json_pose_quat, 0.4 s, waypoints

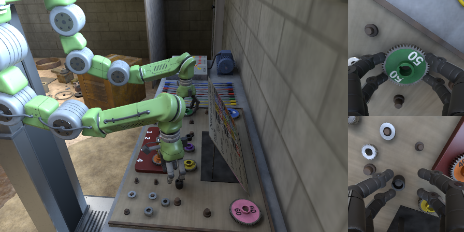R 533 -189 69, 0 0 -100, -41 91 0, 37, tips 18 -26 147, 18 26 146, -18 26 146, -18 -26 146. L 547 286 31, 0 0 -100, 87 49 0, 59, tips 19 36 146, 18 -38 146, -18 -38 146, -18 37 146. Base. Camera 625 -765 656, -11 84 -53, 99 11 -4
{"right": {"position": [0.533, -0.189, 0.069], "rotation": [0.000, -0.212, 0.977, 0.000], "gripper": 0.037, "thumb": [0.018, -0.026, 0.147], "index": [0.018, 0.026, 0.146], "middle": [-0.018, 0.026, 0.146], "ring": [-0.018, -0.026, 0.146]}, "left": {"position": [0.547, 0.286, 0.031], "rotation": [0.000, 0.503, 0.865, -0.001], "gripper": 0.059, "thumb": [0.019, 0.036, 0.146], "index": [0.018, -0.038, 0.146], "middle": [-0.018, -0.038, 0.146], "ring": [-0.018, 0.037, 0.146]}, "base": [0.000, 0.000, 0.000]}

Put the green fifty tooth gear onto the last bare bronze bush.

{"right": {"rotation": [0.001, -0.212, 0.977, 0.000], "thumb": [0.018, -0.027, 0.147], "index": [0.018, 0.027, 0.146], "middle": [-0.018, 0.026, 0.147]}, "left": {"position": [0.546, 0.285, 0.070], "rotation": [0.000, 0.507, 0.862, -0.001], "gripper": 0.044, "thumb": [0.019, 0.007, 0.137], "index": [0.018, 0.005, 0.131], "middle": [-0.018, 0.005, 0.131], "ring": [-0.018, -0.006, 0.130]}}
